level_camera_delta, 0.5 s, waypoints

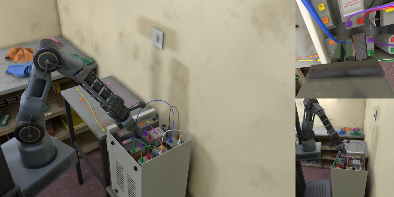R -65 858 1059, 39 87 30, 53 5 -85, 9. Camera 968, 0 55 84, 100 -1 0

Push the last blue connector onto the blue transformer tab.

R499512489497494494491
